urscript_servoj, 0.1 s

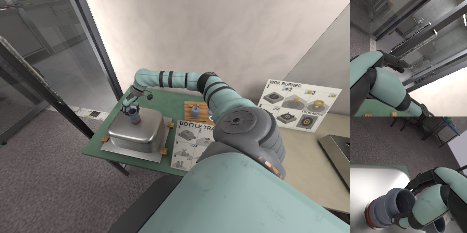R joints 54 58 -54 86 116 -66 -23, 517 -209 224, 0 -1 -100, 36 93 -1, 43, tips 12 13 104, 18 67 105, 3 70 105. L joints 15 33 -6 131 47 -54 131, 480 149 432, 43 -90 10, -88 -39 27, 81, tips 13 10 103, 18 -89 104, 3 -89 105. Torso joints 324. Base. Head -46 49. Camera 72 -56 709, 42 -47 -78, -72 -70 4
servoj([0.9460, 1.0102, -0.9341, 1.5057, 2.0227, -1.1539, -0.4020]) # right
rq_move(119) # right
set_thumb([0.012, 0.013, 0.104]) # right
set_index([0.018, 0.067, 0.105]) # right
set_middle([0.003, 0.070, 0.105]) # right
servoj([0.2648, 0.5764, -0.1110, 2.2930, 0.8225, -0.9349, 2.2827]) # left
rq_move(0) # left
set_thumb([0.013, 0.010, 0.103]) # left
set_index([0.018, -0.089, 0.104]) # left
set_middle([0.003, -0.089, 0.105]) # left
set_torso([0.324])
set_base([0.000, 0.000, 0.0000])
set_head([-0.8022, 0.8525])

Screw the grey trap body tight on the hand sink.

servoj([0.9420, 1.0954, -1.0199, 1.7201, 1.5313, -0.9376, 0.3237]) # right
rq_move(166) # right
set_thumb([0.015, 0.035, 0.099]) # right
set_index([0.017, 0.054, 0.103]) # right
set_middle([0.003, 0.060, 0.103]) # right
servoj([0.2671, 0.5753, -0.1118, 2.2908, 0.8215, -0.9366, 2.2835]) # left
set_base([0.000, 0.000, -0.0004])
set_head([-0.8011, 0.8520])
